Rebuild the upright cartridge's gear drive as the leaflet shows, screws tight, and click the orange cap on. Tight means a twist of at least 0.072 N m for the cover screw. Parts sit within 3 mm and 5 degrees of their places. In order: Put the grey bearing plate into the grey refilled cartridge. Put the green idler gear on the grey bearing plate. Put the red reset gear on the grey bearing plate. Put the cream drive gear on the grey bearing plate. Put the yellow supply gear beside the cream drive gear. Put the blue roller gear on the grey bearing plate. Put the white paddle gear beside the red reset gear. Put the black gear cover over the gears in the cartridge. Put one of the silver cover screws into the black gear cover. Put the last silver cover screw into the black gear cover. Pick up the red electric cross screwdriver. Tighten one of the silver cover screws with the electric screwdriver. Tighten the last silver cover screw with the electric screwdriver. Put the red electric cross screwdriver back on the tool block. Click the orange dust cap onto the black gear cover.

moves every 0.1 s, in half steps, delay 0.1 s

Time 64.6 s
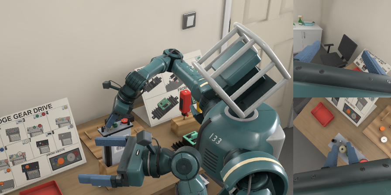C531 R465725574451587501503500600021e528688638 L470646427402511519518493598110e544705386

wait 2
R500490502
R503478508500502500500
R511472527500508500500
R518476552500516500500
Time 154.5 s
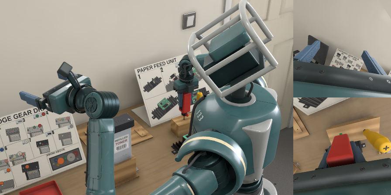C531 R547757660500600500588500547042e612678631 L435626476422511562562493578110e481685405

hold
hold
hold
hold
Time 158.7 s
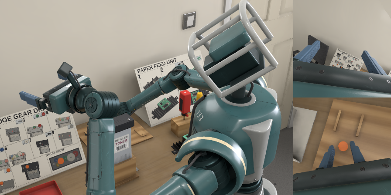C531 R450786638451583528551500586041e538697617 L435626476422511562562493578110e481684404

R491522505
R496518502
R498514502
R500510500
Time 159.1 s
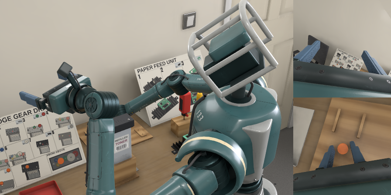C531 R449791638451583528551500586041e536701614 L435626476422511562562493578110e481684404

hold
hold
hold
R500500500500500500474
hold
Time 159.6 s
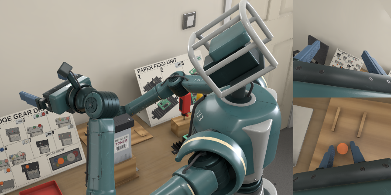C531 R449792638451583528551500586041e535702613 L435625476422511562562493578110e481684404

hold
hold
hold
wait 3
R500490500
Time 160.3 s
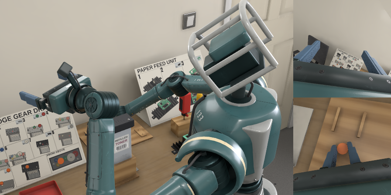C531 R449792638451583528551500586028e535702613 L435626476422511562562493578110e481684404

R500474500500498500500
R500444496500496502500e514452531
R503416492498494502500
R506396485498492502500
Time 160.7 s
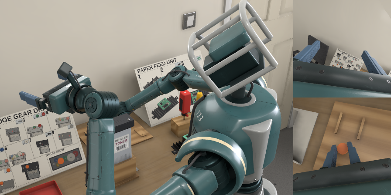C531 R449783638450582528549501587028e537697616 L435626476422511562562493578110e481684404

R509390477498490504500
R512390466498488504500
R515392460498488504500e542438531
R520396451498488504500e544444527
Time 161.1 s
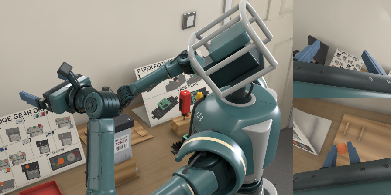C531 R451761632446581523542503591028e546683625 L435625476422511562562493578110e481684405

R523402443498488502500e543452521
R526408434496488502500e536458516
R528412430497488504500e534462512
R531418424498490504500e533464510
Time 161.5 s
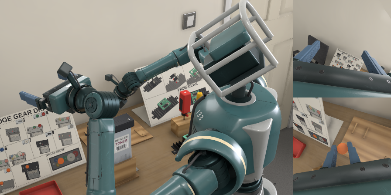C531 R456740620442580517534505594028e554672630 L435625476422511562562493578110e482684404

R532424417498490504500
R533430411497488504500
R537438409496488502500
R539444405498488502500
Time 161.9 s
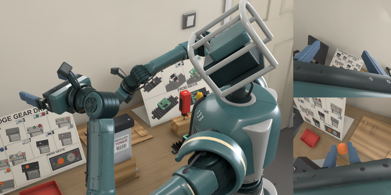C531 R464723600438577510526508596028e561665632 L435625476422511562562493578110e482684404

R540452402498488504500e497476494
R540470400498488504500
R539486405496490502500
R527502428496492502500
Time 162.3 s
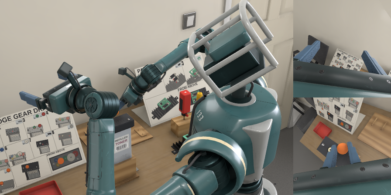C531 R471716582435576505518509598028e561662631 L435625476422511562562493578110e482684404

R517510456498494502500
R508510479
hold
hold
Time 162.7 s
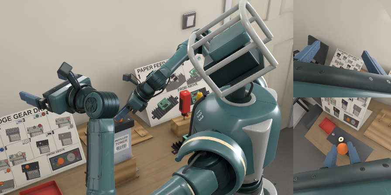C531 R474717574434575502515510598028e557662630 L435626476422511562562493578110e482684404

hold
R480504504
R463508507e476498489
R460512505e477498491
R472510503
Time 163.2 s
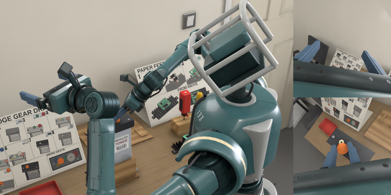C531 R470718575434575502515511598028e555662629 L435625476422511562562493578110e481684404

R486510502
R494508501
R496506497
R496502497
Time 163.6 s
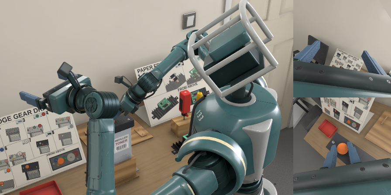C531 R466721575434575502515510598028e552663628 L435625476422511562562493578110e481684404

R496500497
R496500497
R496502497503500494500
R498504498508500485500
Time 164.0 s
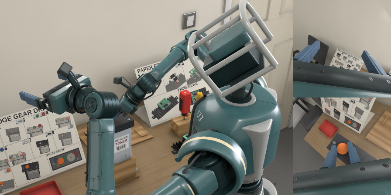C531 R466721574434576502515510598028e550663627 L435625476422511562562493578110e481684404

R498504500512500482500
R500504500512500482500
hold
R500502500
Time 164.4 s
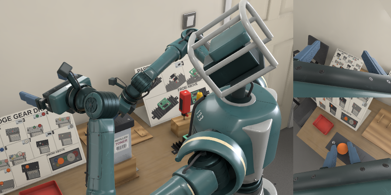C531 R465722574443582508516502599028e546660624 L435626476422511562562493578110e481684404

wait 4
R500504500
R500506500
R500510500
R500514500
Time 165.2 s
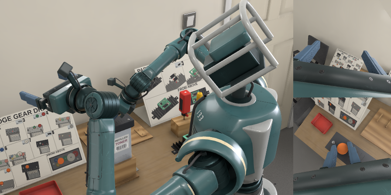C531 R465722574444582508516501599028e545660624 L435625476422511562562493578110e482684404

R500516500500500498500
R500518500
hold
hold
hold
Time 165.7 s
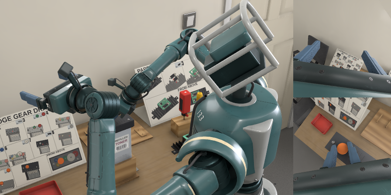C531 R465722574443582509516500599028e545660624 L435625476422511562562493578110e482684404

R500510500
R500502500
R500500500
R500498500
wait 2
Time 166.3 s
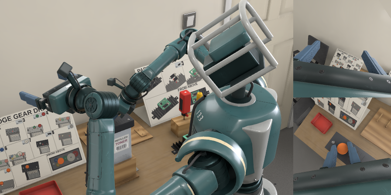C531 R465722574444583508516501599028e545660624 L435625476422511562562493578110e481684404

R500500500500500500510
hold
R504492500e502488498
R510478499500500500508
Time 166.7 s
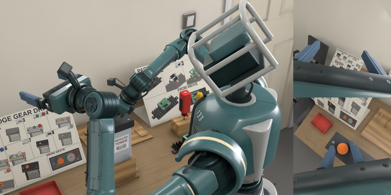C531 R465722574444583508516501599038e545660624 L435625476422511562562493578110e481684404

R528454497
R547436492500500500510
R561424491
R565426490500500498505
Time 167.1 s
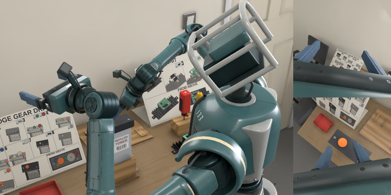C531 R472711573444582508516501599056e550655625 L435625476422511562562493578110e482684404

R553440491e539468505
R537460493
R518480496
R506494499
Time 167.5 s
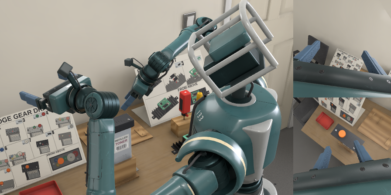C531 R483700571444583508516501599060e558649627 L435625476422511562562493578110e481684404

hold
hold
hold
hold
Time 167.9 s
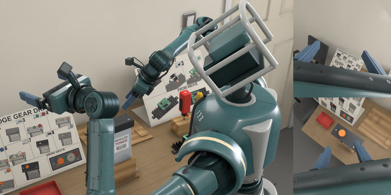C531 R483700571445583508516501599060e558649627 L435625476422511562562493578110e481684404

hold
hold
hold
hold
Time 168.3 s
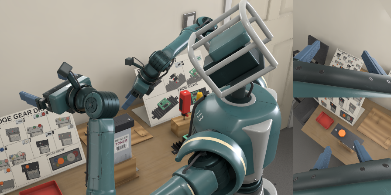C531 R483700571445583508516501599060e558649627 L435625476422511562562493578110e481684404

done
